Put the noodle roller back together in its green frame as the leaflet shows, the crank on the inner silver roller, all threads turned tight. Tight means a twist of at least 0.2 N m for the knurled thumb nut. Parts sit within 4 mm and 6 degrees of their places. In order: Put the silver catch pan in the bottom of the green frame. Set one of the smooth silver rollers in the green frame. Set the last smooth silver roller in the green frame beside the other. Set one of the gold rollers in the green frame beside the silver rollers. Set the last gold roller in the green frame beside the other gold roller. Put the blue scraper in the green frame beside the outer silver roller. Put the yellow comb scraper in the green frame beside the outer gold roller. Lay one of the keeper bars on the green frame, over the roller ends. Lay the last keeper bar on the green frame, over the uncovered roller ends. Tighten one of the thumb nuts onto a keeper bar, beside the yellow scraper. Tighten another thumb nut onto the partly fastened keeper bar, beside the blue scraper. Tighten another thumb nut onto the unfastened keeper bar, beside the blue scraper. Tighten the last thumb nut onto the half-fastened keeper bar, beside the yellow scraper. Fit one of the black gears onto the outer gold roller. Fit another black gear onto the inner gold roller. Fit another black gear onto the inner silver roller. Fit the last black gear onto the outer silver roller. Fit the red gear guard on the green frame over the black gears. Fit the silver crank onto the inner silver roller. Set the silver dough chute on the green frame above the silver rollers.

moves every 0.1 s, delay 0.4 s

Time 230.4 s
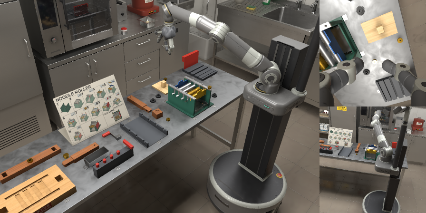C536 R519732737500600501469500595030t500472675i530625657m500526678r470624657e589672667

R501500501 B500500431
B500500427
B500500424
B500500421
B500500419
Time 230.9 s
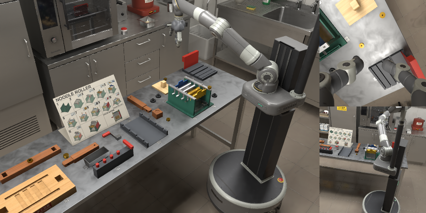C536 R538732767500600500489500599030t500472675i530625657m500526678r470624657e593673685

B500500419
B499500420
B499500420
R501499500 B500500422
B500500425
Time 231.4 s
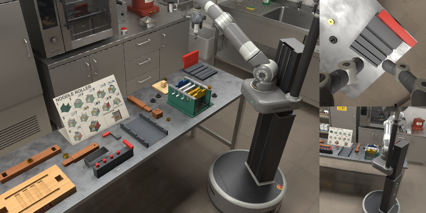C536 R577732803500600500518500598030t500472675i530625657m500526678r470624657e604673709

B500500431
B500500435
B500500441
R499500499 B500500447
B500500454
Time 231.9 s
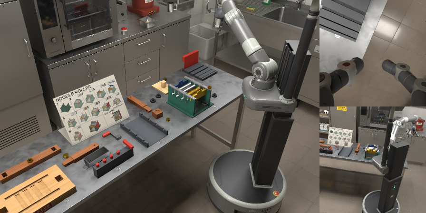C536 R625732827500600500547500589030t500472675i530625657m500526678r470624657e623673729

B500500461
R499500500 B500500470
B500500479
R498500500500500500500 B500500487
hold
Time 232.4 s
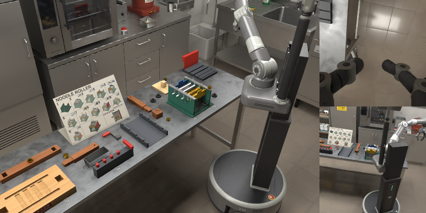C536 R665732835500600500566500575030t500472675i530625657m500526678r470624657e642672740

hold
hold
hold
R498501499t500498500m500502500
R490505493500496500500t500494500m500505500
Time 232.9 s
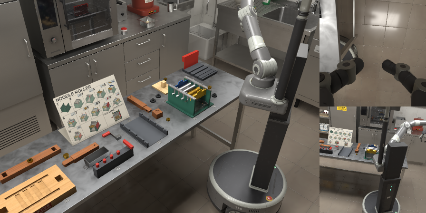C536 R675732835500600500570500571030t500472675i530625657m500526678r470624657e646673741

R481510486500493500500
R472514481500490500500
R467517477500488500500
R463519475500487500500
R462520474500486500500
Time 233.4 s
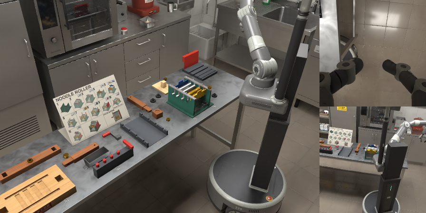C536 R673733834500600500568500573034t500471675i530625657m500528678r470624657e644671740

R462520473500486500500
R462520473500486500500
R461520473500486500500e481490475
R460521473500486500500
R461521474500486500500
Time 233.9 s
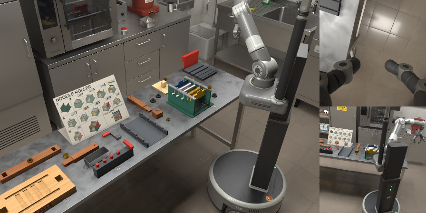C536 R653744820499600500547500588041t500467675i530625657m500531678r470624657e629660723

R461520474500486500500
R462520473500486500500
R460521473500485500500
R461521473500486500500
R461521474500486500500
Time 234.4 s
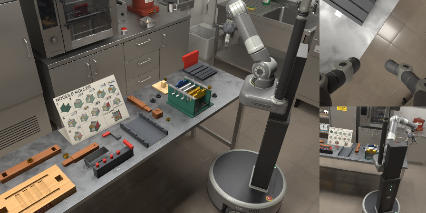C536 R633755807499600501525499597041t500467675i530625657m500531678r470624657e622656713

R462520474501486500500
R461521473501486500500
R461521473500486501500
R461521474500486501500e487503488
R462521474500486500500
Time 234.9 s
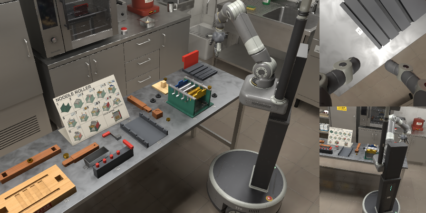C536 R612766792499600501497499600041t500467675i530625657m500531678r470624657e616653703

R461520473501486500500
R461520473501486500500
R462521473500486500500
R461521473500485500500
R461521474501486501500
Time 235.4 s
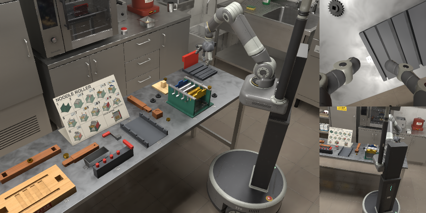C536 R591778777498600502470498595041t500467675i530625657m500531678r470624657e610654696

R463520474501487501500
R466518476501487500500
R470515480500489500500
R477512485500492501500
R487507492500495501500
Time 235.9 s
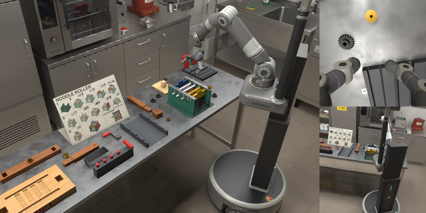C536 R567791761498600503443497582041t500467675i530625657m500531678r470624657e600659690

hold
hold
R501499500
hold
hold
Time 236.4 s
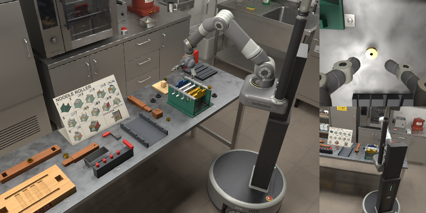C536 R555797753498600503431496572041t500467675i530625657m500531678r470624657e596663688

hold
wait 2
R501510501
R501520501
R501524501
R501522501e491513504
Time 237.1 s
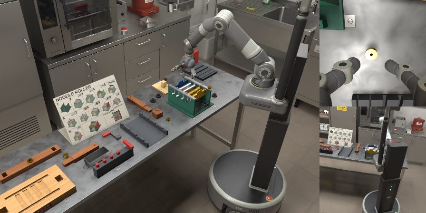C536 R555797753497600503431496572041t500467675i530625657m500531678r470624657e596663688

R501517500
R500511500
R501505500
R501502500
hold
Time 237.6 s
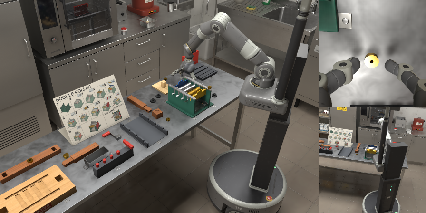C536 R556808753498600502431497572041t500467675i530625657m500531678r470624657e593668691

Rt500503500m500497500
Rt500511500m500489500
hold
Rt500501500m500498500
Rt500508498i500495504m500487496r500496504
Rt500517494i500493506m500474489r500493506
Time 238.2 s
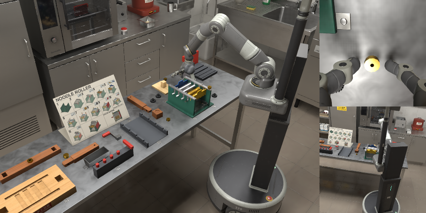C536 R556810753497600503431496572041t500467675i530625657m500531678r470624657e592670692

R500499500t500524491i500493506m500466484r500493506
R500495500i500492506m500469485r500492506
R500490500t500523491i500492506m500468485r500492506
R500488500t500522491i500492506r500492506
R500488500i500492505r500492505
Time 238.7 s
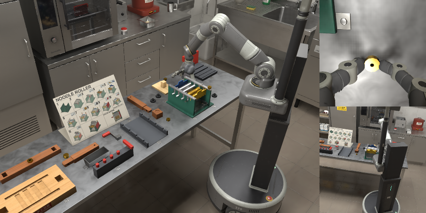C536 R556810753497600503431496572020t500476675i530621660m500519677r470622660e592670692

R500488500t500521491i500492505m500468485r500492505
R500489500i500492505m500469485r500493504
R500493500t500520492i500492505r500492504
Ri500492504m500469486
Ri500495502m500470486r500494503
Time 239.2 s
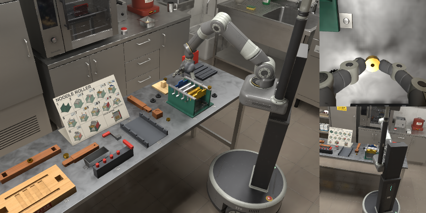C536 R556805753497600503431496572019t500477675i530610668m500519677r470610669e594667690

Ri500497501r500494503
R500498499500499500500i500497501
R499489493500493500500
R497478486500485499500
R497468480500478499500
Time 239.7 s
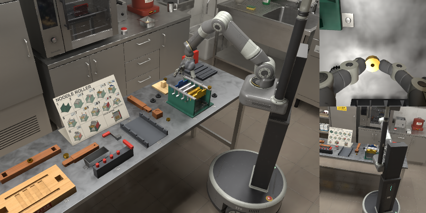C536 R556802753497600503431496572019t500477675i530598675m500519677r470599675e595665689

R497462477500473499500
R496458475500470498500
R495457473500469498500
R495459473500469498500
R495463473499468498500
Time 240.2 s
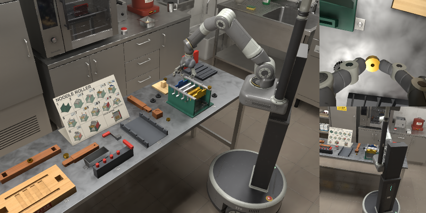C536 R555793748497600502418496557019t500477675i530595676m500519677r470595676e600659686

R496471473499468498500
R496479475499470498500
R496489478499475498500
R497498483499481499500
R498505489499487499500
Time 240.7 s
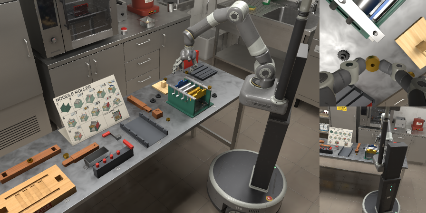C536 R552771733498600502400498501019t500477675i530595676m500519677r470595676e615646679

R499508494500493499500
R499506498500497500500
hold
hold
hold
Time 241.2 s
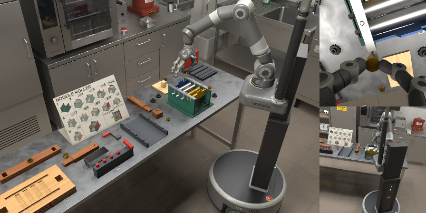C536 R551766723500600500409500459019t500477675i530595676m500519677r470595676e619643677

R500501500e498500497
R501504500
R501505500
R501505500
R501504500
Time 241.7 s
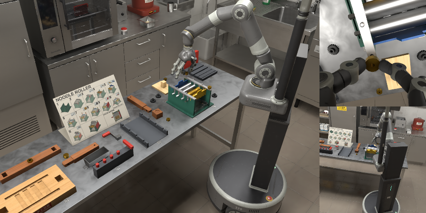C536 R550768722500600500410500456019t500477675i530595676m500519677r470595676e618643677

R501504499
R500504500
R500504500
R500503500
R500502500
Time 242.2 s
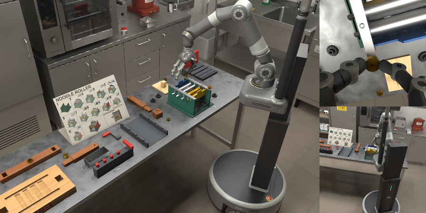C536 R551770722500600500410500456019t500477675i530595676m500519677r470595676e617644677

hold
hold
R500502499500521500500
R500502499500543500500
R500501499500550500500
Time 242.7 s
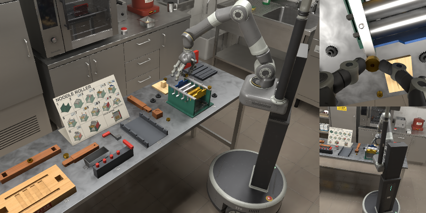C536 R551772722500600500410500456019t500477675i530595676m500519677r470595676e617644677

R500501499500550500500
R500502499500551500500e490504485
R499502498500551500500
R499501498500550500500
R499501499499550500500
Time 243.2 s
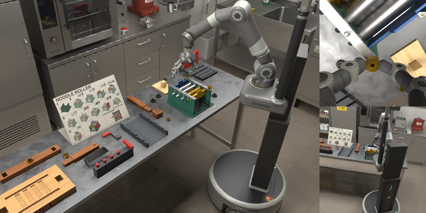C536 R551772722500600500400500505019t500477675i530595676m500519677r470595676e615645674

R499502499499550500500
R499501499500551500500
R499501499500551500500e487510480
R498501499500550500500
R499501499500550500500
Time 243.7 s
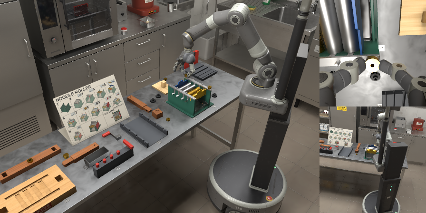C536 R551772722500600500455500590019t500477675i530595676m500519677r470595676e610647665

R499501500500551500500
R498501500500551500500
R498501500500550500500
R499501500500550500500
R499502501500551500500t500516494m500477491
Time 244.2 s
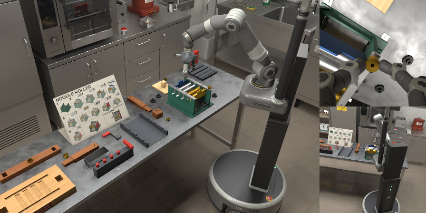C536 R551772722500600500539500592019t500477675i530595676m500519677r470595676e605651657

R499502501500551500500t500505498m500492497e482524478
R499501501500543500500t500499500m500501500
R499501501500507500500t500498500m500502500
R500501501500470500500t500497500m500502500
R500500501500453501500
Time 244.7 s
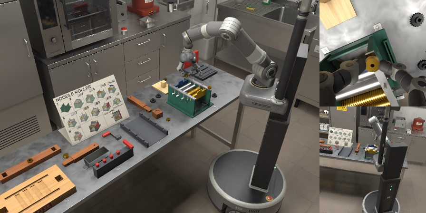C536 R551772722500600500598500520019t500477675i530595676m500519677r470595676e597660646

R500500500500450500500
R500500499500450500500
R500499500500450500500i500508496m500501500r500509496
R500499500500450500500i500510495r500510495
R499500500500450500500
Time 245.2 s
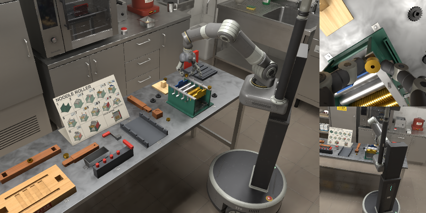C536 R551772722500600500597500526026t500474675i530595676m500523677r470595676e597660646

R500500499500450500500t500499500i500509495r500508495e511491517
R501499500500451500500i500512492m500501501r500512492
R501499500500451500500i500514491m500502501r500515490
R500500501499451500500t500499501i500511492r500512491
R500500501499451500500i500508494r500508493
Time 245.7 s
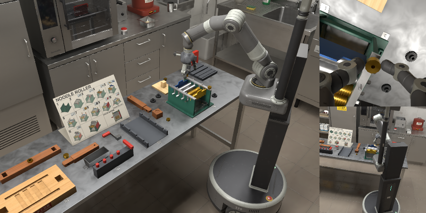C536 R551773722500600501533499594027t500474675i530604672m500524677r470604672e605651658

R500500500500450500500i500505495r500504496
R500500500500450500500i500504496r500508493
R500500500500451500500i500503497r500509492
R500500500500451500500r500505496e505497509
R501500500500451500500r500503497
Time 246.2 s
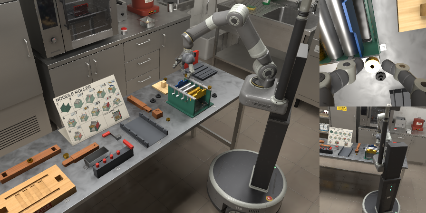C536 R551772722500600500442500582030t500472676i530620661m500525678r470618663e611647667

R500500500500450500500
R500500501500454500500t500504500m500496500r500501499
R500499500500472500500t500504499i500500501m500495499r500499500
R500499498500491500500t500511497i500496504m500484495r500494505
Rt500503499i500500501m500497499r500501500
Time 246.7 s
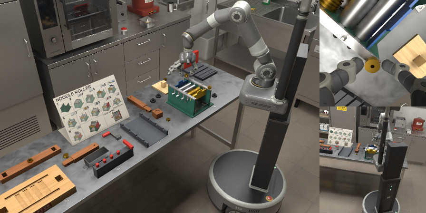C536 R551772722500600500400500500030t500472676i530624657m500526678r470624658e615645674

Rt500509497i500495504m500489496r500497503
Rt500512496i500494505m500484494r500492506
Ri500491507m500484494r500492506
R500500499500504500500i500494505m500485495r500492506
R500500499500521500500t500510497i500496503m500487496r500492505
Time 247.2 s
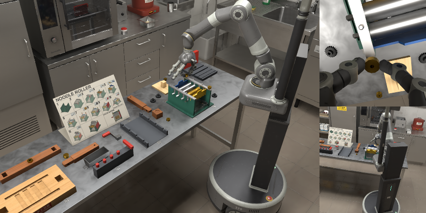C536 R551772722500600500410500456021t500476676i530623659m500520677r470622659e617644677

R500500499500540500500i500498501m500488496r500492505
R500500499500549500500t500509497i500498501m500488496r500492505
R500500499500550500500t500508497i500498501m500489496r500492505
R500500499500550500500t500507498i500495503m500490497r500492505e491504485
R500500499500551500500i500494503m500491497r500492504
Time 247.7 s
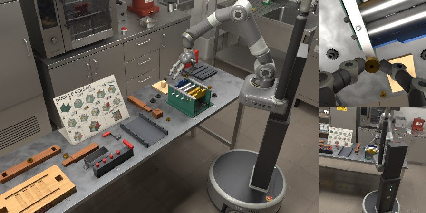C536 R551772722500600500405500469020t500477675i530611668m500520677r470612666e616644676

R500500498500551500500i500495503r500492504
R500500498500550500500i500496502m500491497
R500500499500550500500t500506498i500495502m500491497
R500500499500550500500t500505498i500496502m500491497
R500500499500550500500i500496502e489508481
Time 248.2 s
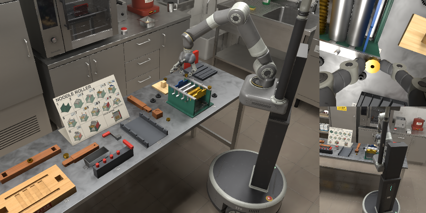C536 R551772722500600500419500559020t500477675i530605672m500520677r470600674e612646669

R500500499500550500500i500496502
R500500499500550500500
R500500500500550500500
R500500500500550500500i500498500m500488496
R500500499500550500500t500506498e486516478
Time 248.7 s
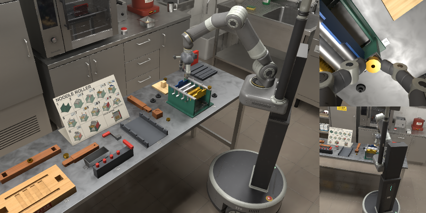C536 R551772722500600500502500600021t500477675i530599675m500521677r470595676e607649661

R500500499500550500500t500507498m500487496
R500500499500550500500t500505498m500491497
R500500499500550500500t500502499m500497499
R500500499500542500500t500499500m500501500
R500500499500507500500t500498500m500503500
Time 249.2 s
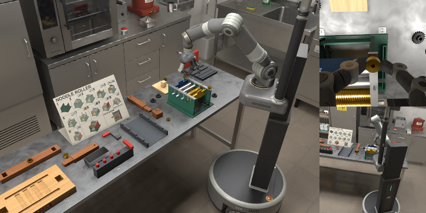C536 R551772722500600500588500547020t500477675i530594676m500521677r470595676e599658648

R500500499500469500500t500497500m500503500
R501499501500452500500
R501499502500449500500i500502499r500502499
R500500501500450500500t500498500i500513493r500515492
R500500500500450501500i500522488m500501500r500517491
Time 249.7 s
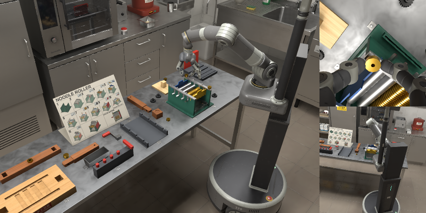C536 R551772721500600500599500490024t500476675i530594676m500523678r470595676e595664642

R500500500500450500500i500521488r500516490
R500499500500451500500i500514491r500516489e510489517
R500499500500451500500i500510492r500513490
R500500500500450500500i500507494
R500500500500450500500r500503497
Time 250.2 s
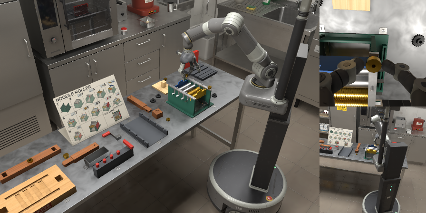C536 R551773722500600500566500575029t500473676i530605670m500525677r470606671e603653654

R500500500500451500500r500504496
R500499500500451500500i500502499
R501499500500451500500
R501500500499451500500r500503497
R500500500500450499500e505498511
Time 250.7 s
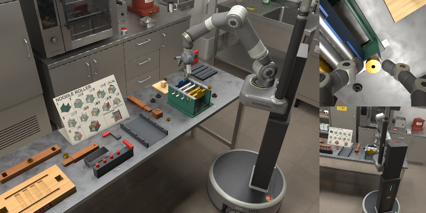C536 R551772722500600501467499594030t500472676i530623658m500526678r470621660e610647665

R499500501500450500500i500501499
R500500500500451500500t500503500m500497500r500504496
R501500501500451500500t500504500
R500500500500454500500m500496500
R500500500500472500500i500501499m500497499
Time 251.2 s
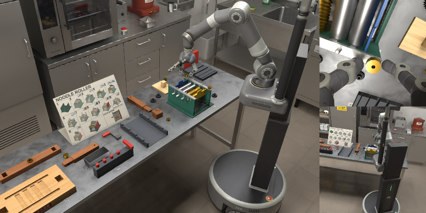C536 R551772722500600500407500537030t500472676i530623658m500526678r470620661e614645672

R500499500500491500500t500509497i500498501m500487496r500502498
Rt500516494i500495504m500477491r500498501
Rt500517493i500492506m500475489r500495504
R500499500500504500500t500516494i500493505m500478491r500494504
R500499500500521500500t500515495i500496503m500480492r500496503
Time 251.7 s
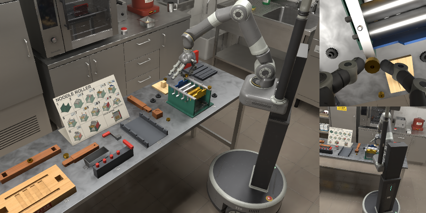C536 R551772722500600500410500456024t500475676i530623659m500522677r470620662e617644678

R500499500500540500500t500514495i500499501m500481493r500498502e493502488
R500499500500549500500t500513496m500482494
R500499500500550500500t500512496i500501499m500483494
R500500500500550500500r500498501
R500500500500550500500t500511496i500499500m500484494r500496502
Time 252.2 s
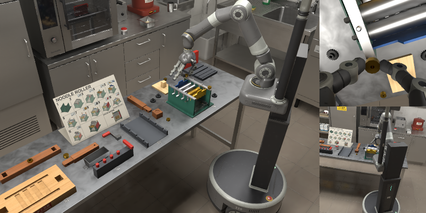C536 R551773722500600500405500469021t500476675i530608670m500520677r470609670e617644677

R500499500500550500500t500510497i500497502m500486495
R501500500500550500500t500509497i500495503m500487495r500496502
R501500500500550500500i500495503r500495503e490507483
R501499499500550500500i500497501m500488496r500495503
R501500499500549500500t500508498i500498501m500487496r500496502
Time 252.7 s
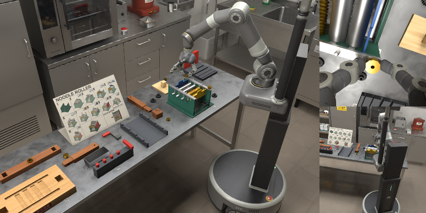C536 R551772722500600500420500560021t500476675i530608670m500521677r470606671e612646670

R501500499500549500500i500497501
R501500499500550500500i500496502
R501500499499550500500m500488496r500498501
R501500499499550500500t500506498i500496502m500488496e486514479
R500500498500550500500m500490497r500498501
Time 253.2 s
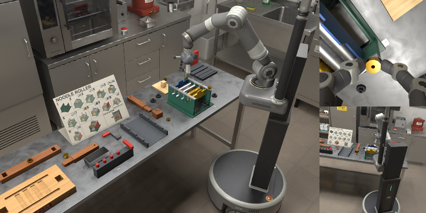C536 R551772722500600500503500600022t500477675i530602673m500522678r470600675e608649661

R500500498500549500500t500505498m500491497
R501500498500549500500t500504499m500493498
R500500498500550500500t500501499i500501500m500497499
R500500498499543500500t500499500m500501500r500501500
R500500498499507500500t500498500m500502500
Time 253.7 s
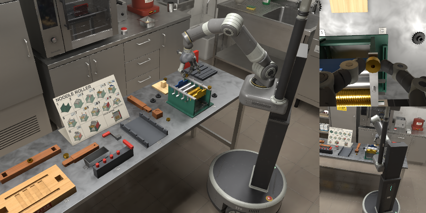C536 R551772722500600500584500555022t500477676i530597676m500522678r470597676e601656650

R501501500500469499500t500497500m500503500
R501500502500453500500
R500500501500450500500r500499500
R500500500500449500500t500498500i500512493r500511493
R501499500500450500500i500514491r500518488
